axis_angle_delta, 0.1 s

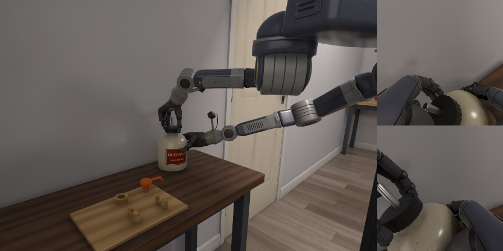R 591 281 89, -5 91 -41, 100 5 0, 96, tips 15 -19 119, 21 113 120, 5 112 123, -12 110 120, -28 103 103. L 587 302 175, 0 -1 -100, -94 -34 0, 69, tips 15 -4 125, 24 -89 126, 6 -89 125, -10 -40 66, -21 -39 59. Base. Camera -332 590 415, 91 -36 -23, -36 -93 1

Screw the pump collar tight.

right position: 0.0 0.0 0.0; thumb: -0.2 0.3 0.1; index: 0.0 -0.5 0.2; middle: 0.0 -0.2 0.0; ring: 0.0 0.0 0.0; little: 0.0 0.0 0.0
left position: 0.1 -0.1 0.1; rotation: 0.02 0.02 1.00 19.2; gripper: 6.9; thumb: 0.0 0.0 0.0; index: 0.0 0.0 0.0; middle: 0.0 0.0 0.0; ring: 0.0 0.0 0.0; little: 0.0 0.0 0.0
base: 0.0 0.0 0.0
